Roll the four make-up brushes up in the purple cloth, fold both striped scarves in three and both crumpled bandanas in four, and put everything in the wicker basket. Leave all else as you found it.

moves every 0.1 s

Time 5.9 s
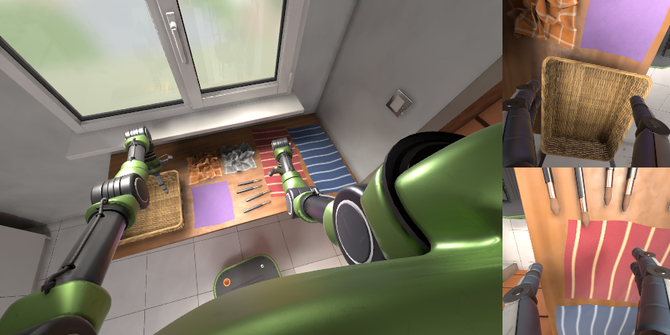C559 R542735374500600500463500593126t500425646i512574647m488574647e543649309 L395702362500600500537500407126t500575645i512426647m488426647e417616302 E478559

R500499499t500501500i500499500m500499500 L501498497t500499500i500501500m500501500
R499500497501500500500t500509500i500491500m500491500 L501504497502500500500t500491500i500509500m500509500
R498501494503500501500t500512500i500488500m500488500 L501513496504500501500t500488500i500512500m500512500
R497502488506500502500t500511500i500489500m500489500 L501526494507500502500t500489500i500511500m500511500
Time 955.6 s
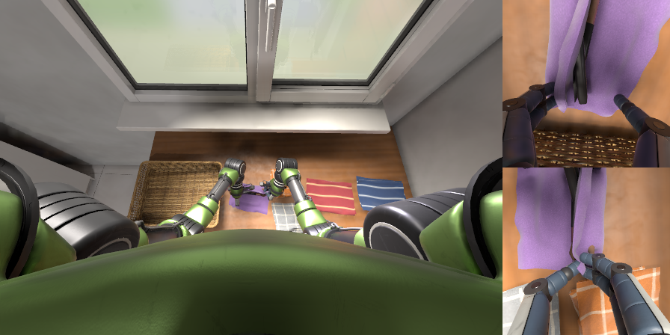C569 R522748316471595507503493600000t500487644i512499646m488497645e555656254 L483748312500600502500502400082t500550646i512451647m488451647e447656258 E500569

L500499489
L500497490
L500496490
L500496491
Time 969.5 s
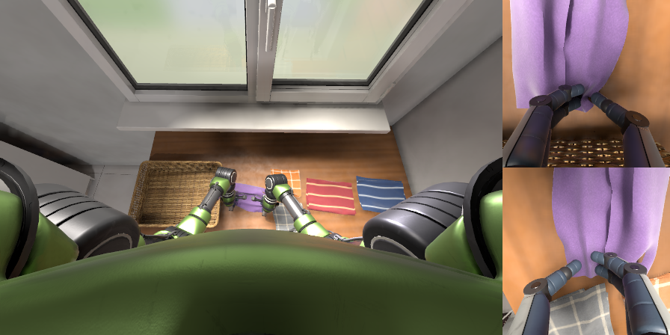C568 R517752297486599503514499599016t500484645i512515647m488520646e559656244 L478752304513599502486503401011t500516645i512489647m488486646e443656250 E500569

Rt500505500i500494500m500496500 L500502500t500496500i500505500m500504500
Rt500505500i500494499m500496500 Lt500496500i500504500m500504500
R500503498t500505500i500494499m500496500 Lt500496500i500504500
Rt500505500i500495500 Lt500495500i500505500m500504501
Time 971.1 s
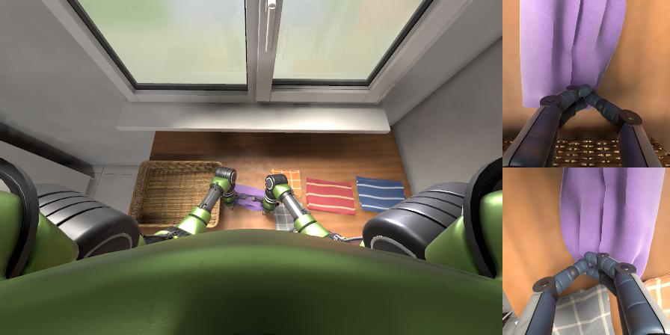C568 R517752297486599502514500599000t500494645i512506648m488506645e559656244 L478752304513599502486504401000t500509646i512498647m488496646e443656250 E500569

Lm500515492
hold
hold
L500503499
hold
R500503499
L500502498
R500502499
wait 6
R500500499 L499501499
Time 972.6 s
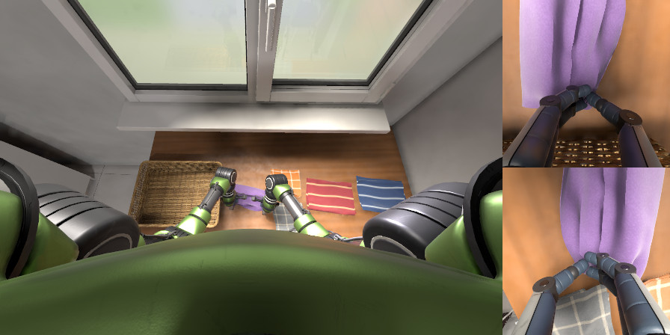C568 R517753297486599502514500599000t500494645i512506648m488506644e559656244 L478752304513599502486504401000t500509646i512498647m488496646e443656250 E500569

R500498499 L499499499
R500495499 L500496500501500500500
R500492500501500499500 L500493500
R500490501t500519490i500481491m500491496 L500490501t500480489i500516491m500513493
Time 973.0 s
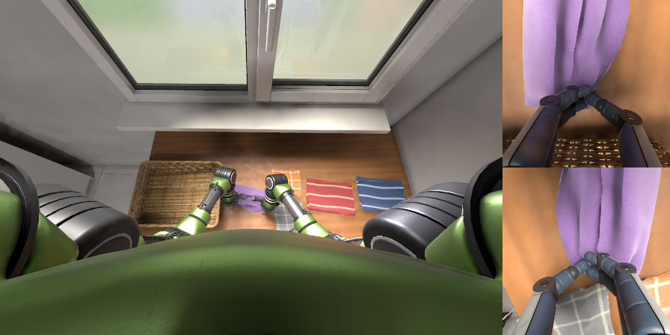C569 R517751296486599502514500599000t500494645i512506648m488506644e559656243 L478751304513599502486504401000t500509646i512498647m488496646e443656249 E500569

R501488502t500513494i500486494m500496498 L500489502502500500500t500486494i500512495m500508496
R501488503502500500500t500510495i500488495m500498499 L500489502t500489495i500509495m500506497
R501489504502501500500 L501490503503500500500
R501489505503501500500 L501490504503499500500
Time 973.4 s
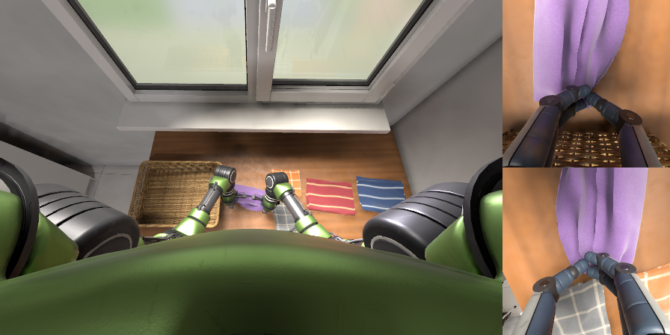C569 R517747298487599504515498599000t500494645i512506648m488506645e560656242 L478748305513599504486506401000t500509646i512498647m488496646e442656247 E500569

R501489506503501500500t500511495 L501491506503499500500i500510496
R501490507503500500500 L501491506503499500500
R501491508503500500500 L501492507503500500500
R502492509503500500500 L502493507503500500500
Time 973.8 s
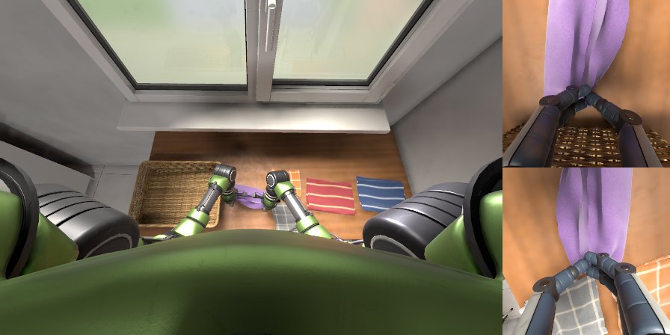C569 R517744300487599508515495599000t500494645i512506648m488506645e561655241 L478745307513599508487510401000t500509646i512498647m488496646e442656246 E500569

R502493509503500500500 L502493508503500500500
R502494509503500500500 L502494508
R501495509 L501495508502500500500
R501496508502501500500 L501497507502500500500
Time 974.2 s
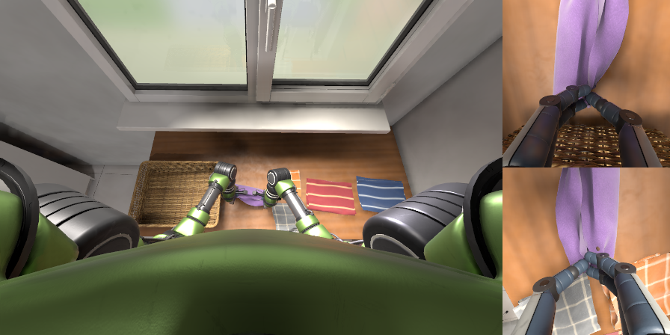C569 R518742303486599510515492598000t500494645i512506648m488506645e560655241 L479743310513599510487512402000t500509646i512498647m488496646e442656247 E500569

R501497506 L501498505
L501498503
R500499501501500500500 L500499501
hold
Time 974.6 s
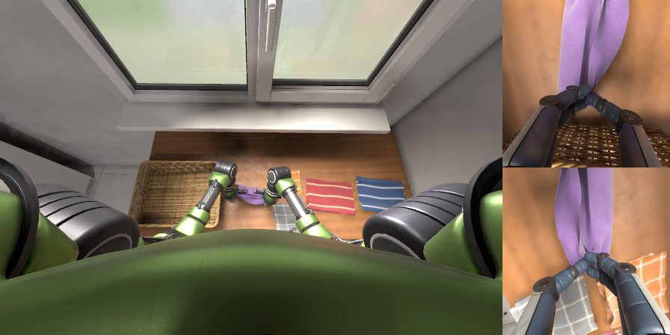C569 R518741305487598512516490598000t500494645i512506648m488506645e560656241 L479742312513598512487514402000t500509646i512498647m488496646e442656248 E500569

hold
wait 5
R500499501 L500499500
R501499503 L501499502501500500500
R501500505 L501499504
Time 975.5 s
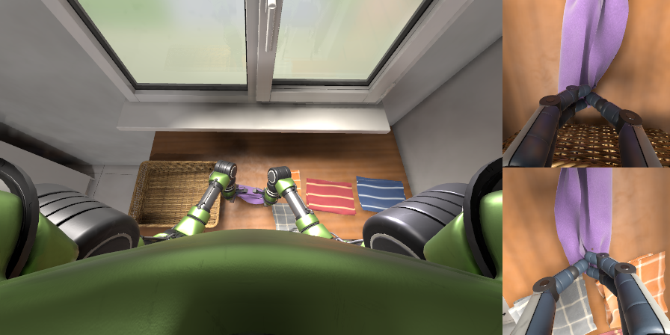C569 R518741306486598512516490598000t500494645i512506648m488506645e560656242 L479742312513598512487514402000t500509646i512498647m488496646e442656248 E500569

R501500507501500500500 L501499506
R501500508 L501499507
R502500509 L501499507501499500500
R502500509501500500500 L501500508
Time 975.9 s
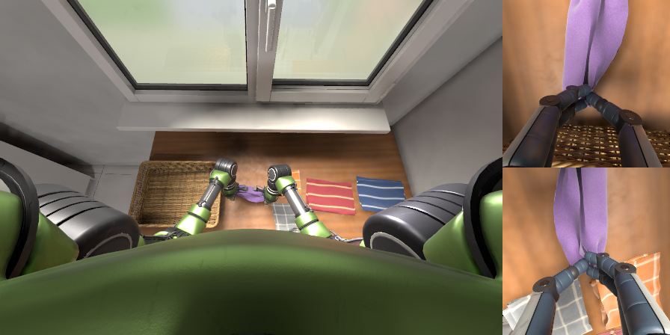C569 R519741309486598513516489598000t500494645i512506648m488506645e559656243 L479742315513598513487515402000t500509646i512498647m488496646e443656249 E500569

R502499509 L501500508
R501500508 L502500508501500500500
R501500509 L502500508
R502502508 L501501508
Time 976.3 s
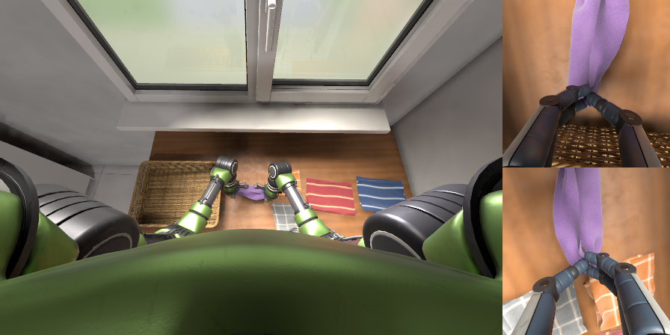C569 R519741312486598514516489598000t500494645i512506648m488506645e558656245 L480742318513598514488515402000t500509646i512498647m488496646e444656252 E500569

R502503508 L501501508
R502504508 L501502508
R501504508 L502502507
R501504505 L501503505
